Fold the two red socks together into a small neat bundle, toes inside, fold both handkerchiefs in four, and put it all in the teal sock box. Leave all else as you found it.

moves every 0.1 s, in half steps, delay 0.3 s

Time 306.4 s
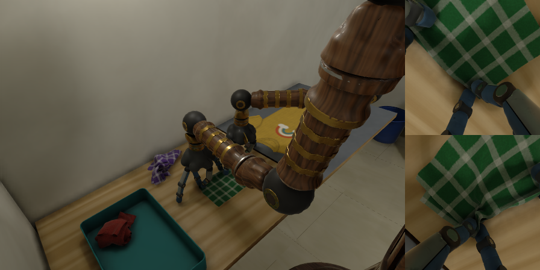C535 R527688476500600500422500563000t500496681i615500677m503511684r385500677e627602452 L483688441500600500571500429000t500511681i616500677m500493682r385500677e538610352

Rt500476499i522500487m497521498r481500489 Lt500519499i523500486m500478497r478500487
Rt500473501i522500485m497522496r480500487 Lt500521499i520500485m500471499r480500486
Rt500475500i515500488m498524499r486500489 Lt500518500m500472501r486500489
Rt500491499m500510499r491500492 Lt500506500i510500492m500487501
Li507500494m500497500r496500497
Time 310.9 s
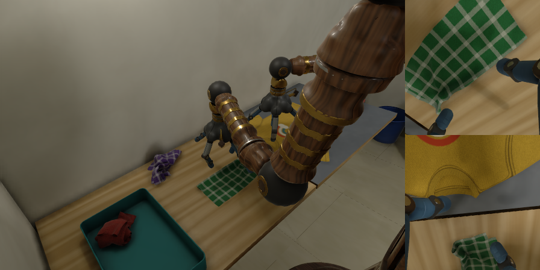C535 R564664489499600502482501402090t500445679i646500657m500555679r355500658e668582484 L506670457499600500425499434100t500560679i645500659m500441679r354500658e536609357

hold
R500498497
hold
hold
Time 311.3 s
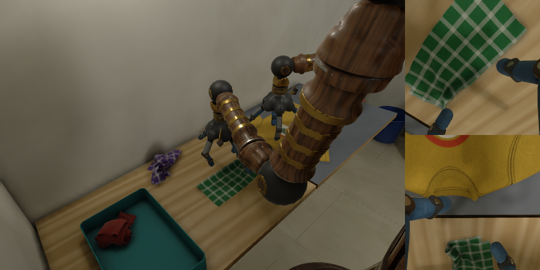C535 R565663490499600501489501401090t500445679i646500657m500555679r355500658e669579487 L506669457500600500421499438100t500560679i645500659m500441679r354500658e535609357

hold
R497498497
L499500496
R499498496
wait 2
L499508501t500495500i501500499m500505500
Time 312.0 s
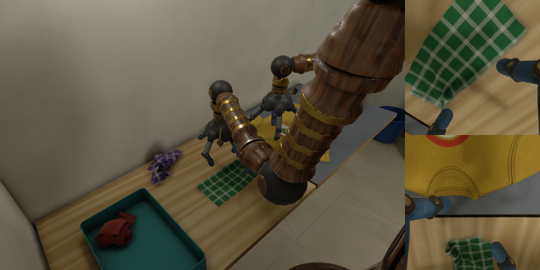C535 R565663490499600501489501401090t500445679i646500657m500555679r355500658e669579487 L506670457500600500422500438100t500560679i645500659m500441679r354500658e536609357

L496524507
L493544513t500495500
L493560513501500499500t500493498i500500499m500510498r501500501
L494562508t500499500i502500498m500501500r501500500
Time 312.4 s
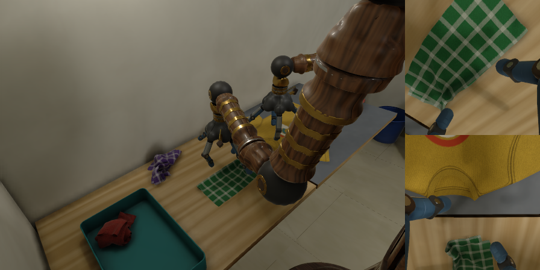C535 R565663489499600501489501401090t500445679i646500657m500555679r355500658e669579487 L506671458500600500422500438095t500557679i645500659m500443679r354500658e535609357

L497554503i504500496
L499540499i503500497r498500498
L500526497i505500496r497500497
L500516497i503500497r497500497
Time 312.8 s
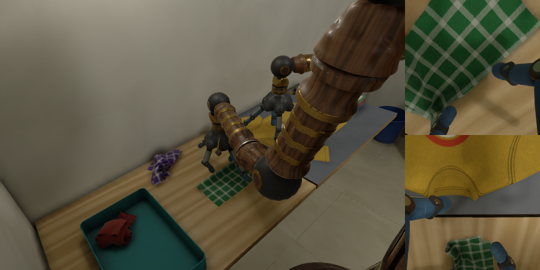C535 R565663490499600501489501401090t500445679i646500657m500555679r355500658e669579487 L505684460500600499422500438084t500552678i642500661m500449678r356500660e533608360

L500508497r495500496
L500502497i504500496r495500496
hold
Li505500496
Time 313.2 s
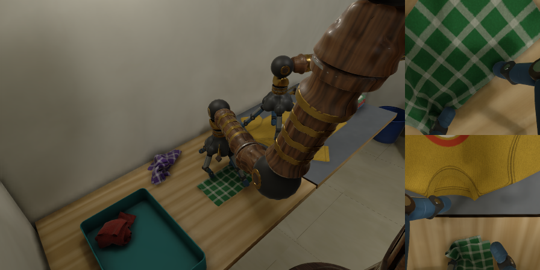C535 R565663489499600501489501401090t500445679i646500657m500555679r355500658e669579487 L505689461500600500422500438088t500554679i642500661m500446679r359500662e533608361

hold
Lt500498500i503500497m500502500
L499500499t500492500m500508500
Lt500488500m500511500
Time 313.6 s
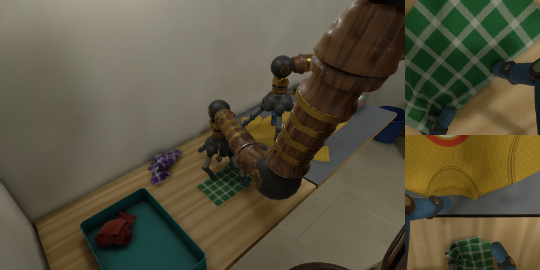C535 R565663490499600501489501401090t500445679i646500657m500555679r355500658e669579487 L505690461500600500422500438088t500554679i644500659m500446679r354500658e533608360

Lt500488500m500511500
L502498496t500488500m500511500
Lt500488500m500512500
Lt500488500m500512500
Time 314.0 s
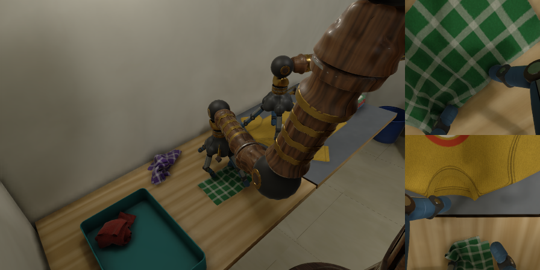C535 R565663489499600501489501401090t500445679i646500657m500555679r355500658e669579487 L505690461500600500422500438070t500544679i646500658m500454679r354500657e533608361

Lt500488500m500512500
Lt500488500m500512500
Lt500490500m500512500
Lm500508500
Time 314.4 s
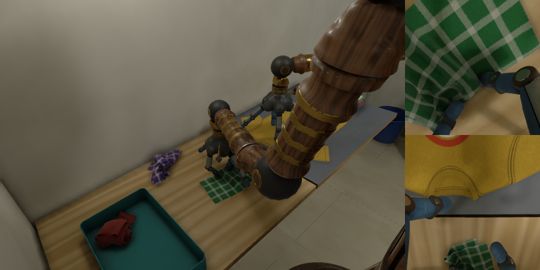C535 R565663489499600501489501401090t500445679i646500657m500555679r355500658e669579487 L505690461500600500422500438042t500529679i646500658m500468679r354500657e533608360

Lm500506500
Lt500494497i499500501m500508496r501500501
Lt500484491i494500505m500522487r504500504
Lt500479488i492500506m500528481r507500506
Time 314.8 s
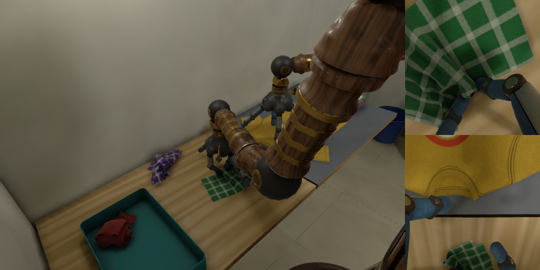C535 R565663489499600501489501401090t500445679i646500657m500555679r355500658e669579487 L505690461500600500422500438019t500518679i646500658m500480679r354500657e533608360

Lt500488493i492500506m500517489r508500507
Lt500492495i492500506m500513492r508500506
Lt500494496i492500506m500510494r508500506
Lt500496498i492500505m500507496r508500506
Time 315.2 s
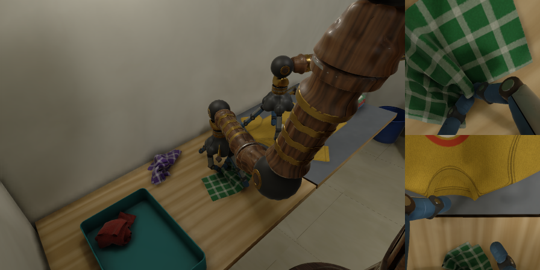C535 R565663490499600501489501401090t500445679i646500657m500555679r355500658e669579487 L505690461500600500422500438000t500509675i639500663m500490674r359500662e533608360

Lt500497499i492500505m500505498r508500505
Lt500498499i492500505m500504498
Lt500499499i493500504m500503498r502500501
Lt500504500i501500499m500498500r494500496
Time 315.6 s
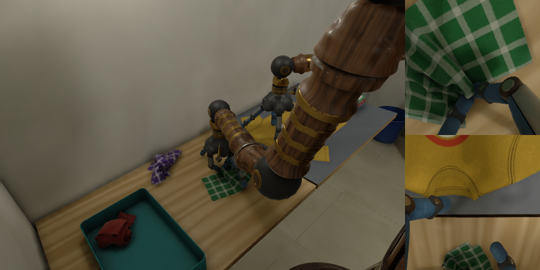C535 R565663489499600501489501401090t500445679i646500657m500555679r355500658e669579487 L505690461500600500422500438000t500509675i630500669m500490674r368500669e533608360

L500496497t500513502i514500491m500488503r487500491
L500494497t500518503i520500487m500481504r483500487
L500492497t500515503i517500487m500483504r488500490
L500486497r493500494
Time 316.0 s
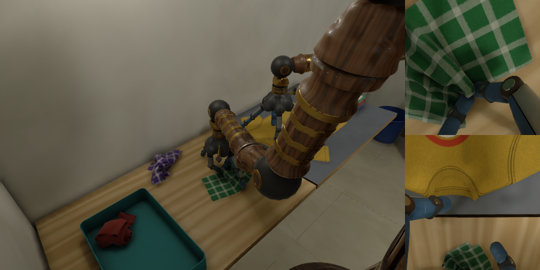C535 R565663490499600501489501401090t500445679i646500657m500555679r355500658e669579487 L505690461500600500422500438003t500512676i625500672m500489674r369500670e533608360

L502482496i503500497
L504476490i505500496
L510474485i505500496
L516478476
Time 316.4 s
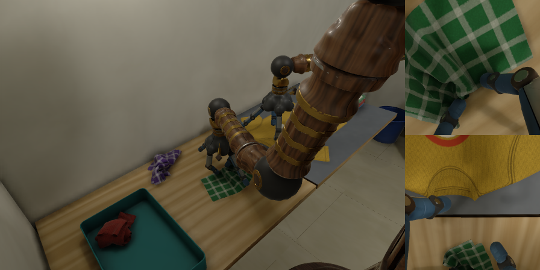C535 R565663490499600501489501401090t500445679i646500657m500555679r355500658e669579487 L505687461500600500422500438039t500529679i641500662m500471679r355500658e534608360

L523484467
L526490464
L525492465
L519496474
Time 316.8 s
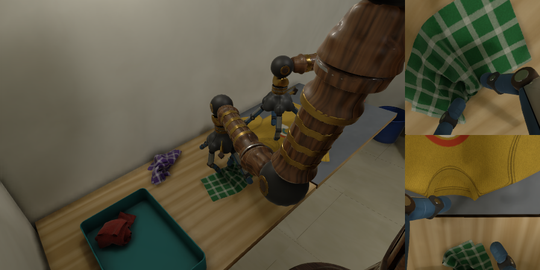C535 R565663490499600501489501401090t500445679i646500657m500555679r355500658e669579487 L508683457500600500422500438040t500530679i645500658m500470679r354500658e536609357

L513498485
L506498492
hold
hold
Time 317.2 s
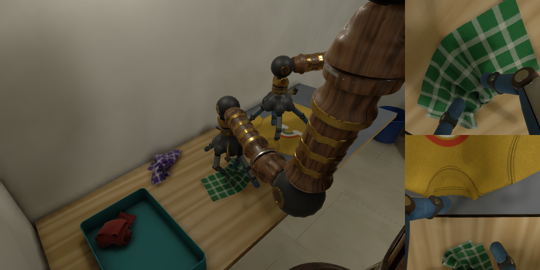C535 R565663489499600501489501401090t500445679i646500657m500555679r355500658e669579487 L513681451500600501422501438040t500530679i645500659m500470679r354500658e543611351

hold
L499506496t500502500m500498500
L497514494
L497522494
L497528494
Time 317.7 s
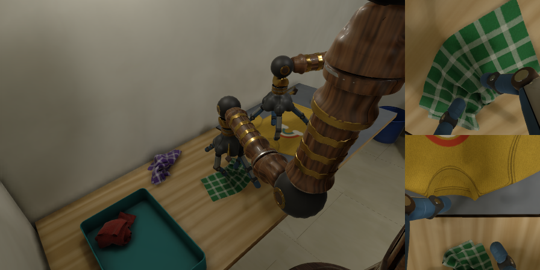C535 R565663490499600501489501401090t500445679i646500657m500555679r355500658e669579487 L513681450500600500422500438040t500530679i645500659m500470679r354500658e544611350

L497526494
L499518496
L500510497
L500506497
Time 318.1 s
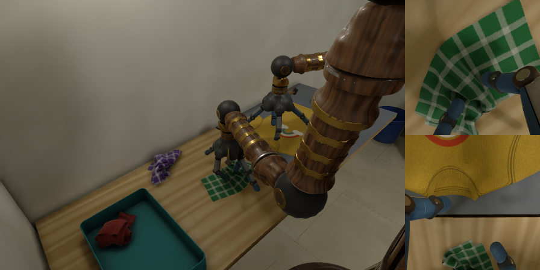C535 R565663489499600501489501401090t500445679i646500657m500555679r355500658e669579487 L512686450500600500422500438043t500532679i645500659m500469679r354500658e544611350

hold
hold
hold
L499498499t500494500m500505500
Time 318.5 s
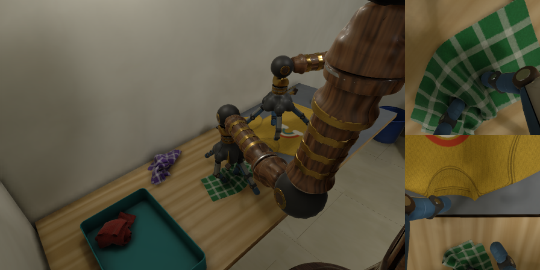C535 R565663489499600501489501401090t500445679i646500657m500555679r355500658e669579487 L512689449500600500422500438044t500532679i645500659m500469679r354500658e544611350

hold
Lt500494500m500505500
Lt500494500m500505500
Lt500494500m500505500
Lt500494500m500505500
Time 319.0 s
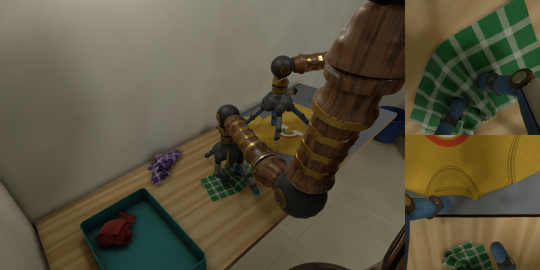C535 R565663490499600501489501401090t500445679i646500657m500555679r355500658e669579487 L512689450500600500422500438035t500526679i645500659m500472679r354500658e544611350

L500500497t500494500m500506500
Lt500494500m500506500
Lt500494500m500506500
L500498497t500494499m500506499
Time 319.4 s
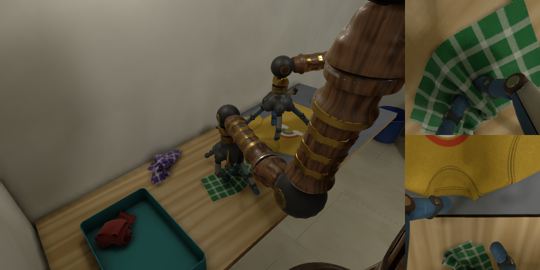C535 R565663490499600501489501401090t500445679i646500657m500555679r355500658e669579487 L512689450500600500422500438022t500519679i645500659m500478679r354500658e544611350

Lt500494499m500506499
L500498497t500494500m500506500
Lt500495500m500505500
L500498497t500495500m500506500
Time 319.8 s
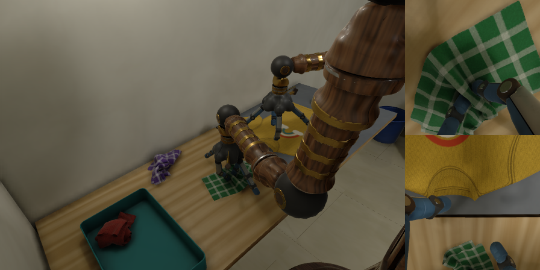C535 R565663489499600501489501401090t500445679i646500657m500555679r355500658e669579487 L512689449500600500422500438008t500512679i645500659m500485679r354500658e544611350

Lt500493500m500508499
Lm500509500
Lt500484491i499500500m500522487r502500502
Lt500469482i496500503m500539471r505500505
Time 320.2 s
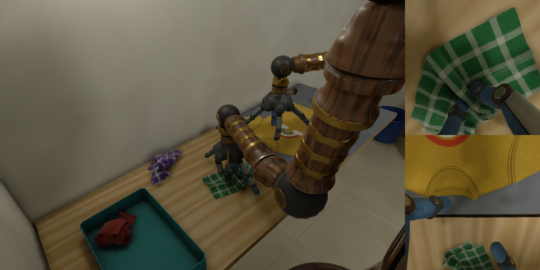C535 R565663489499600501489501401090t500445679i646500657m500555679r355500658e669579487 L512689449500600500422500438001t500508681i645500659m500488681r354500658e544611350

Lt500458472i493500506m500550455r508500507
Li494500505m500550456r508500507
Li495500504m500552456r508500506
Li495500504r508500506
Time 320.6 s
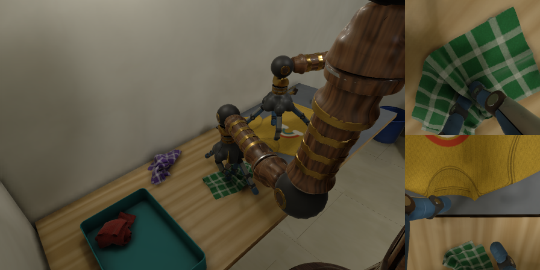C535 R565663489499600501489501401090t500445679i646500657m500555679r355500658e669579487 L512689449500600500422500438000t500507682i638500664m500487683r357500660e544611350

L501500499i495500503r507500505
L501496499r507500505
L500490497r504500502
L500480497i503500498
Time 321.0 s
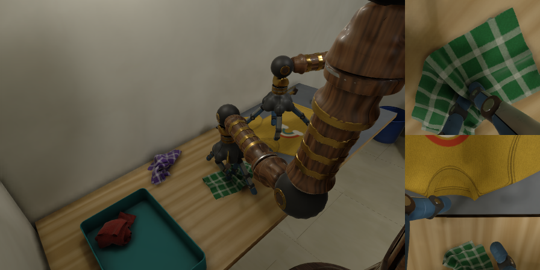C535 R565663489499600501489501401090t500445679i646500657m500555679r355500658e669579487 L512689449500600500422500438000t500506682i632500669m500487683r367500668e544611350

L500466497r500500499
L500454497
L500448497
L500450497
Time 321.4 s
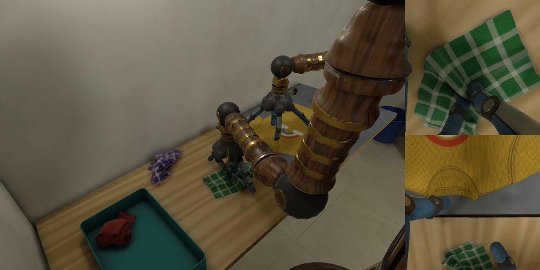C535 R565663490499600501489501401090t500445679i646500657m500555679r355500658e669580487 L512686449500600500422500438000t500506682i624500674m500487683r376500674e544611350

L500462497
L499476499
L499488499
hold
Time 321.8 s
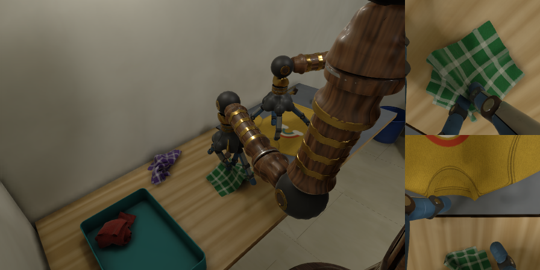C535 R565663489499600501489501401090t500445679i646500657m500555679r355500658e669579487 L512675449500600500422500438000t500506682i626500673m500487683r377500675e544611350

L500498497
hold
hold
hold
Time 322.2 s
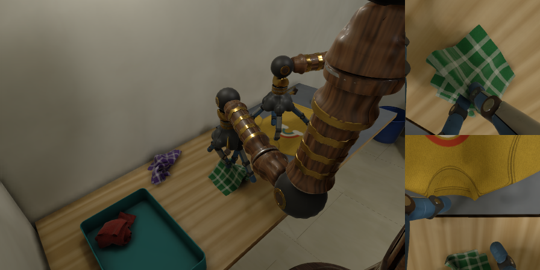C535 R565663490499600501489501401090t500445679i646500657m500555679r355500658e669579487 L512673449500600500422500438000t500506682i626500673m500487683r377500675e544611350

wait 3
L499492496
L500482494
L500466492
L499452487
L495448480501500501500
L489450471
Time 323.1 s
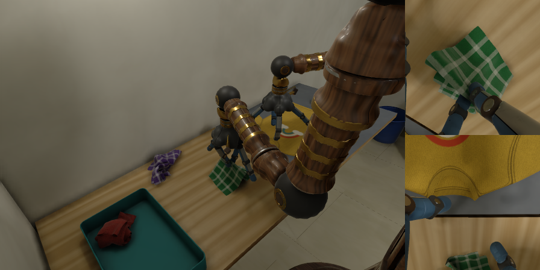C535 R565663490499600501489501401090t500445679i646500657m500555679r355500658e669579487 L512670449500600500422500438000t500506682i626500673m500487683r377500675e544611350

L484456463501500501500
L481462460503500500500
L484472469503500500500
L491484479501500501500
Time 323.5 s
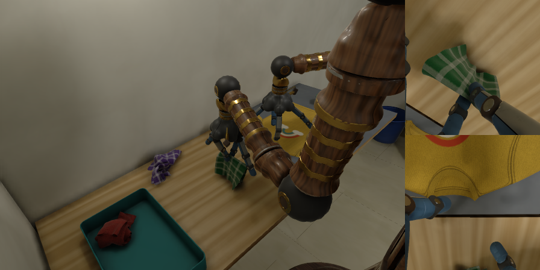C535 R565663490499600501489501401090t500445679i646500657m500555679r355500658e669579487 L511659445499600502422500438000t500506682i626500673m500487683r377500675e545612348

L495492489
hold
hold
hold
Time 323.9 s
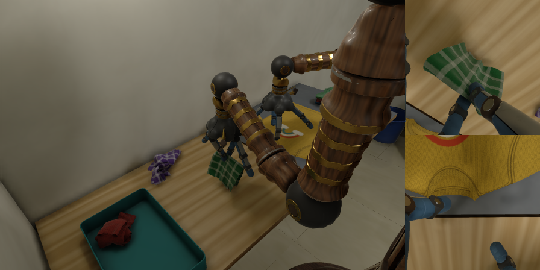C535 R565663489499600501489501401090t500445679i646500657m500555679r355500658e669579487 L508654439499600504422501438000t500506682i626500673m500487683r377500675e549612344

hold
hold
hold
hold
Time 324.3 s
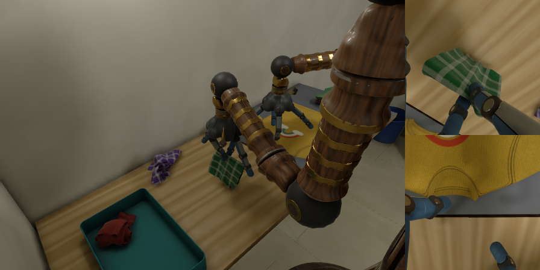C535 R565663490499600501489501401090t500445679i646500657m500555679r355500658e669579487 L508654439498600503422501438000t500506682i626500673m500487683r377500675e549612344

hold
hold
hold
hold
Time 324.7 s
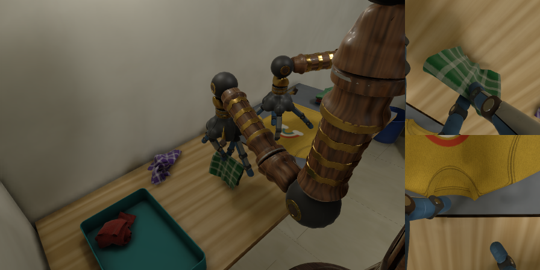C535 R565663489499600501489501401090t500445679i646500657m500555679r355500658e669579487 L508654439498600503422501438000t500506682i626500673m500487683r377500675e549612344

hold
hold
hold
hold
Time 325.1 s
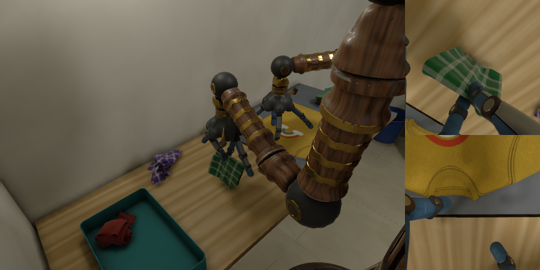C535 R565663489499600501489501401090t500445679i646500657m500555679r355500658e669579487 L508654439498600503422501438000t500506682i626500673m500487683r377500675e549612345

hold
hold
hold
hold
